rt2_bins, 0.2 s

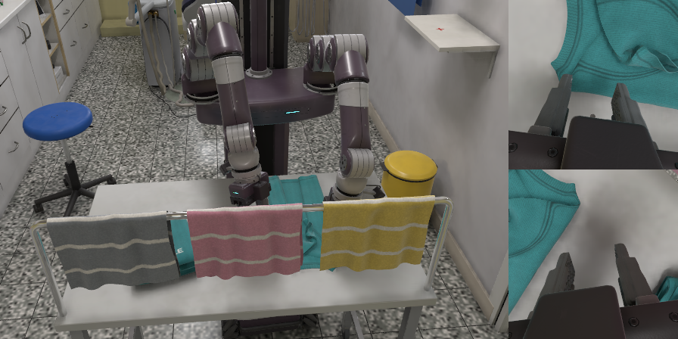R 545 -98 915, 24 13 -96, 68 -73 7, 48. L 563 90 865, -2 -17 -99, -100 5 1, 47. Base. Camera 1435 -225 1696, -82 11 -57, 14 99 -1

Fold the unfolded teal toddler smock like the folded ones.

0 132 138 123 127 132 151 125 130 128 125 128 128 128 127 128 128 128
